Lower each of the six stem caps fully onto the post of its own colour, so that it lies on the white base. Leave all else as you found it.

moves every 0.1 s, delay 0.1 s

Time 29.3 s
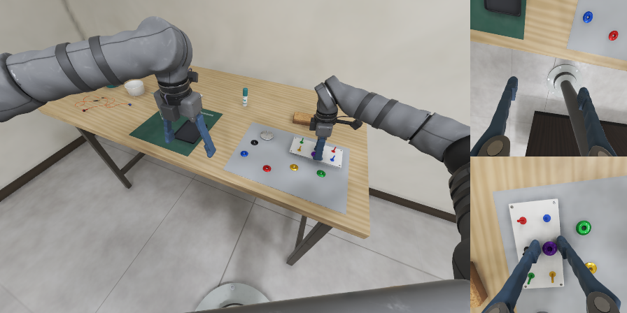C549 R585637375517598494467500406036e623568311 L470597345500600500592500461124e396540308

R501489500500483500500
R501487500500480500500
R500486500500478500500
R500485499500477500500
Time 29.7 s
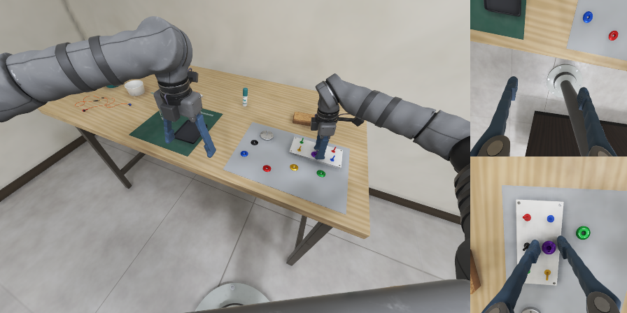C549 R585634375518598497486500401036e625565310 L470597345500600500592500461124e396540308

R500485498500476500500
R500486496500476500500
R500488494500476500500
R500491492500476500500
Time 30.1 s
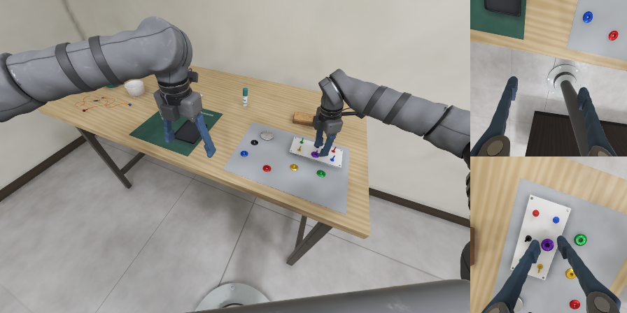C549 R585629374518598503513500401036e628561308 L470597345500600500592500461124e396540308

R500494490500477500500
R500497488499477500500
R500499487499477500500
R499499487499476500500
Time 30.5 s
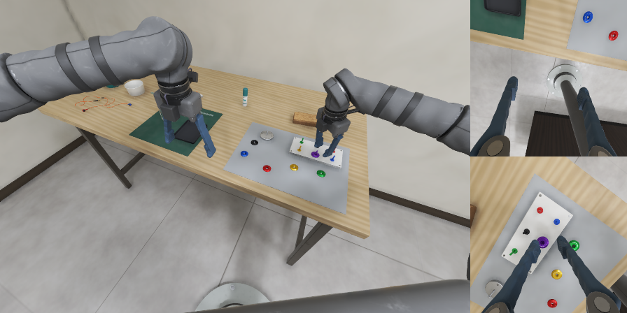C549 R585627370517598508542500409036e631560304 L471597345500600500592500461124e396540308

R499500487500476500500
R499500487500476500500
R499501486500477500500
R499502486500477500500
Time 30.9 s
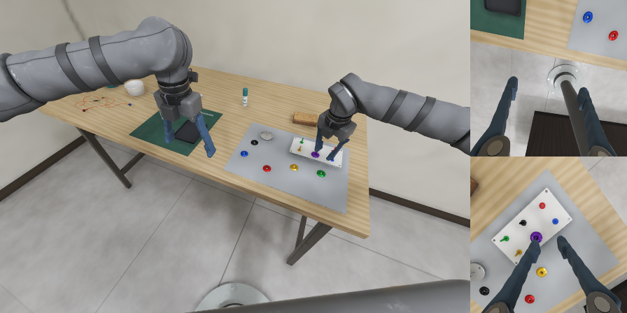C549 R585627366515598512563500422036e635559299 L471597345500600500592500461124e396540308

R499503486500477500500
R499505487499476500500
R499506488499476501500
R499508488499476501500
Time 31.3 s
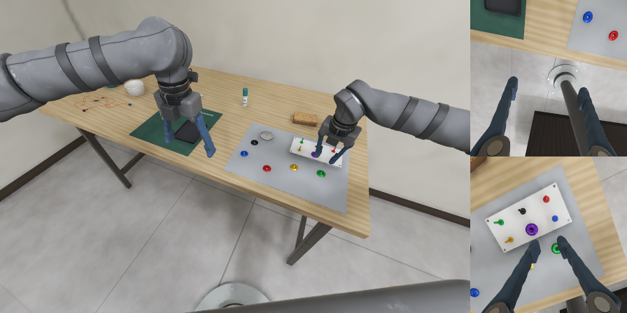C549 R585628362511598515581500441036e639558295 L471597345500600500592500461124e396540308

R499509489500477500500
R498511490500477500500
R498512492500477500500
R498512494500479500500
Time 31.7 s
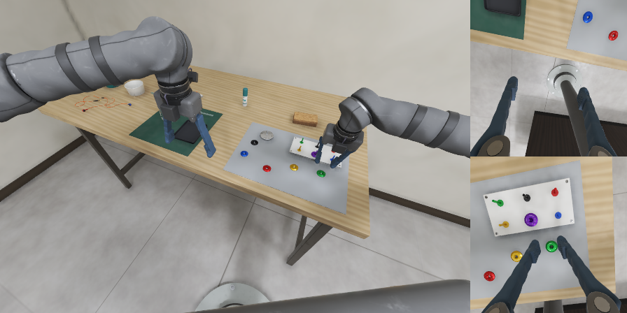C549 R584631359507598517594500465036e641559291 L470597345500600500592500461124e396540308

R499511496500482500500
R499508499500486500500
R499506500500490500500
hold
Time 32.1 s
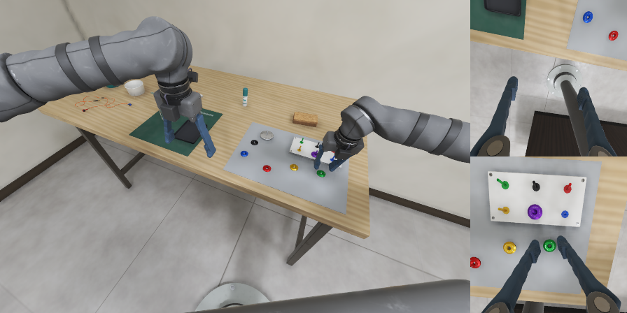C549 R584634357503598518599500485036e642559289 L470597345500600500592500461124e396540308

hold
hold
hold
R500506500500500500494
R500510499
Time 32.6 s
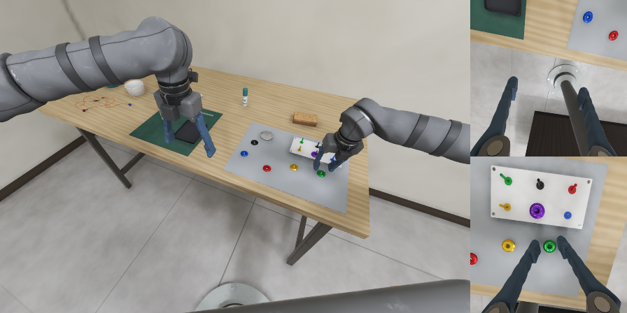C549 R584635357503598518599500488036e642560289 L470597345500600500592500461124e396540308

R500513499
R500512500
R500511500
R499510499
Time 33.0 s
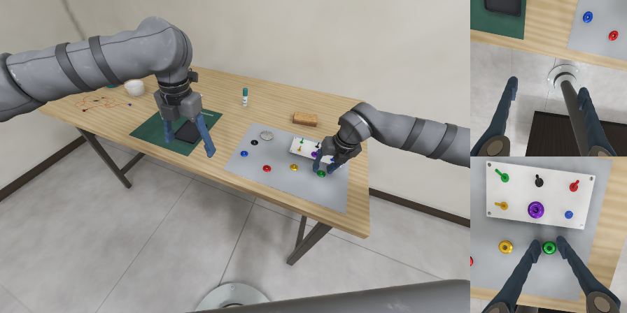C549 R584639357503598518599500488030e642561289 L470597345500600500592500461124e396540308

R499509498
R499508498
R499508498499500500494
hold
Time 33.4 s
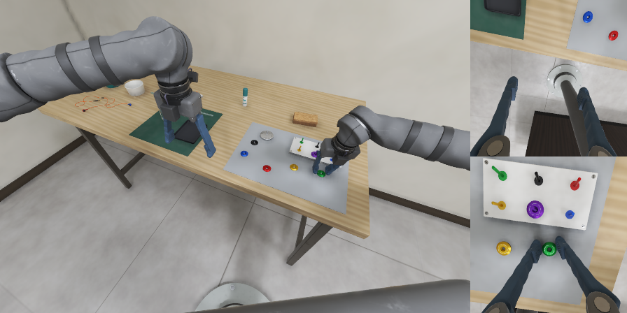C549 R584640357502598519599500488029e642561289 L471597345500600500592500461124e396540308

R500508498499501500500
R500508498500508500500
R501508498500515500500
R502508498500521500500
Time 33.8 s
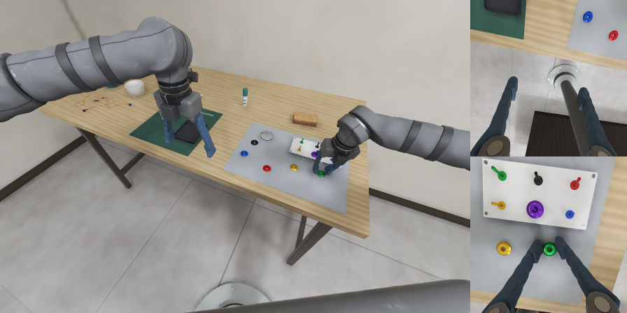C549 R584640357503598518599500484027e642562289 L470597345500600500592500461124e396540308

R502507498499523500500
R502504499499518500500
R501500499
R501496501
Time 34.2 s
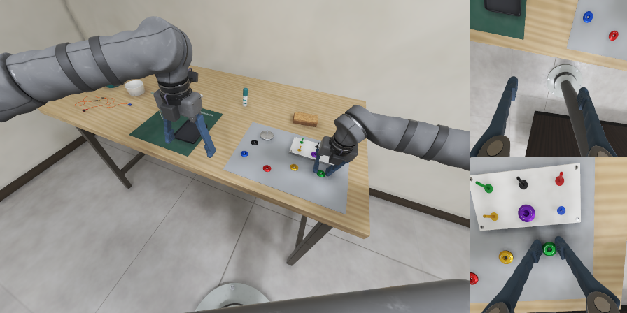C549 R584640357507598517593500463027e641562291 L471597345500600500592500461124e396540308

R501494501
R500493501
hold
R500498500
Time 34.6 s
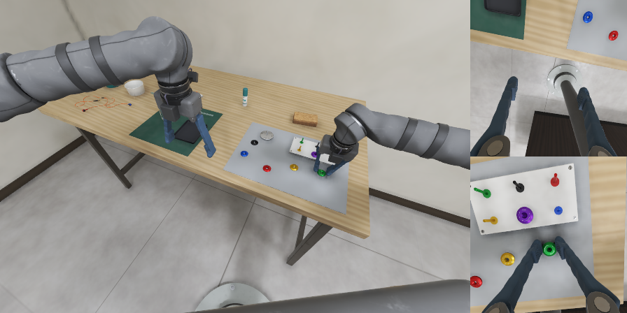C549 R584639357507598517592500461027e641562291 L471597345500600500592500461124e396540308

hold
hold
R500490502
R499479505
R496468516
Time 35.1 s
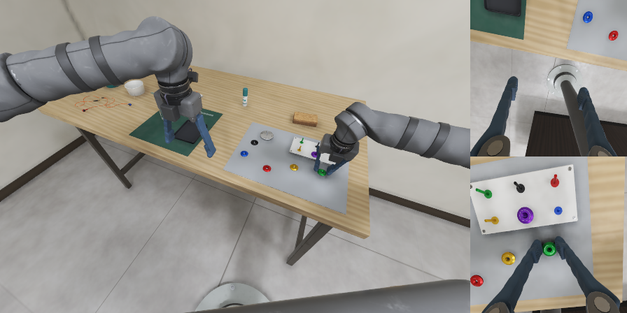C549 R584636358507598517592500461027e641561291 L471597345500600500592500461124e396540308

R493466527
R489474543
R486485555
R484494563
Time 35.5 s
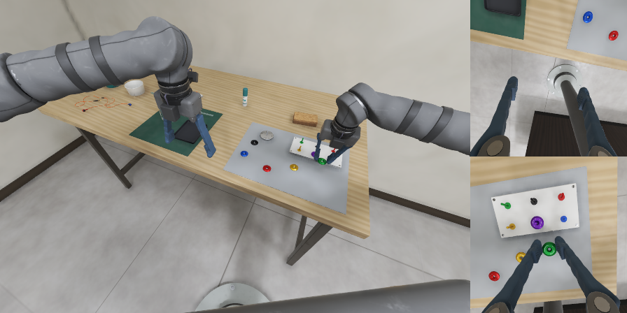C549 R581627369507598516592500461027e635558299 L470597345500600500592500461124e396540308

R484498565
R485500559
R487500551
R490500538
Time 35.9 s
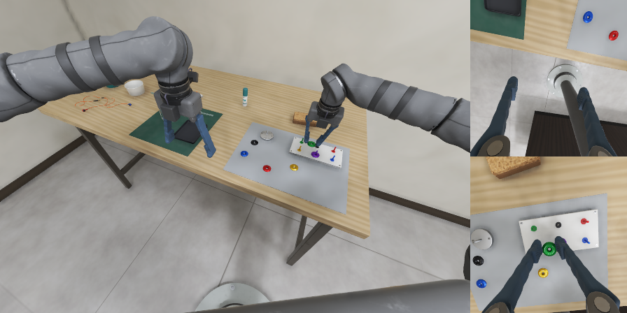C549 R577626387507599515592499461027e623558313 L471597345500600500592500461124e396540308

R493500527
R497501515
R499501507
hold
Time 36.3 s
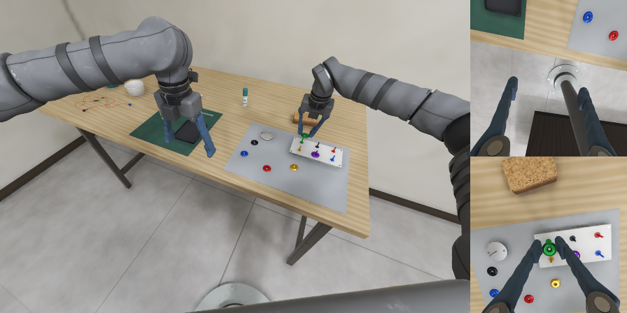C549 R574626395507598516592500461027e618558317 L471597345500600500592500461124e396540308

R500500500
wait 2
R500504500
R500509501
R500511501
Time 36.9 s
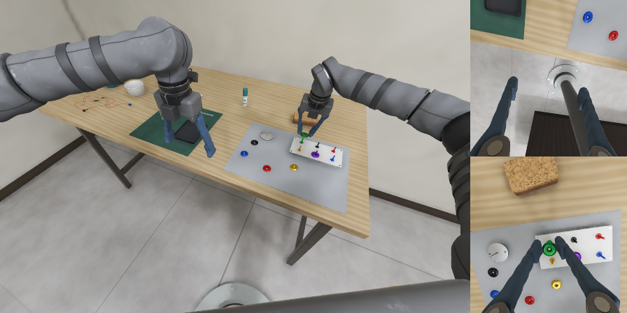C549 R574627396507598517592500461027e618559317 L470597345500600500592500461124e396540308

R500511501
R500509500e500509499
R500509500
R500510500
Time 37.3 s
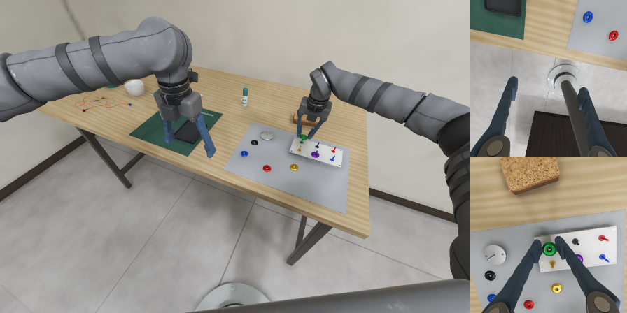C549 R574631396507598516592500461027e617561317 L471597345500600500592500461124e396540308

R500512500
R499512500
R500513500
R500511500
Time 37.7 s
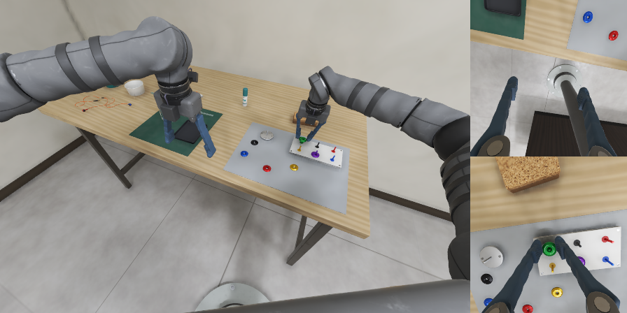C549 R574634396507598516592500461027e617563317 L471597345500600500592500461124e396540308

R500509500500500500510
R500506500500500500509
hold
hold
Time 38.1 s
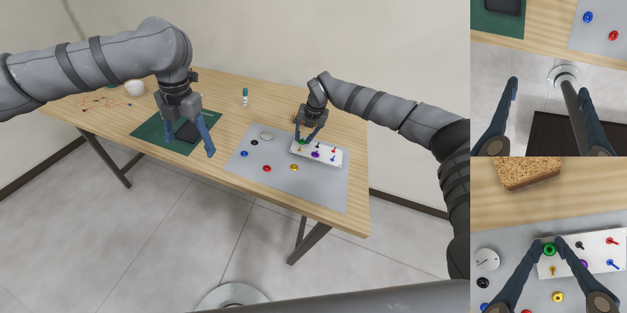C549 R574637396507598516592500461031e617565317 L470597345500600500592500461124e396540308

hold
hold
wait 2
R499491499500498500500
R498481496500496500500
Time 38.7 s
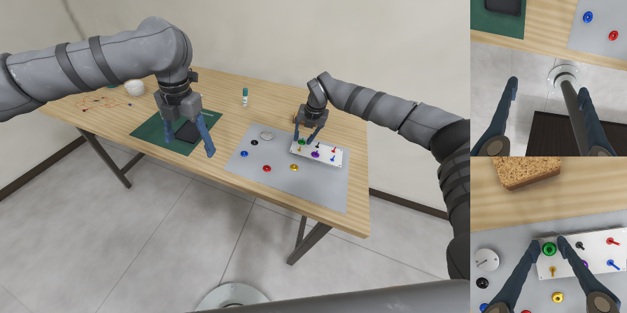C549 R574637396507598516592500461036e617564317 L471597345500600500592500461124e396540308

R493471487500494500500
R488470475500492500500
R482479461500490500500
R477489450500489500500
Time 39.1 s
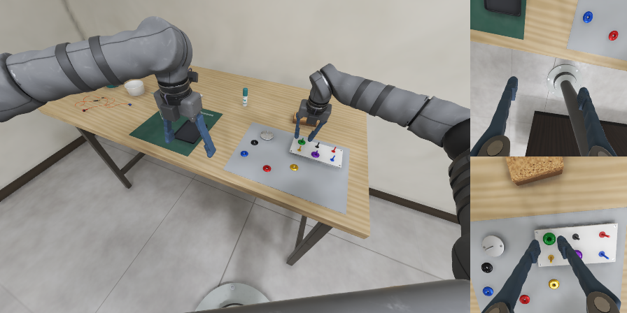C549 R571628389506598518595500469036e621560314 L471597345500600500592500461124e396540308

R474498443500489500500
R474503441499489500500
R477512449499490500500
R482519460499491501500
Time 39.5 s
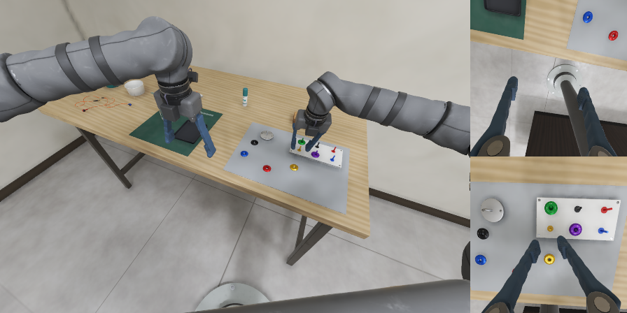C549 R563628371504598519598500481036e627560309 L471597345500600500592500461124e396540308

R488523475499493501500
R493520486
R497513494
R499507498499499500500
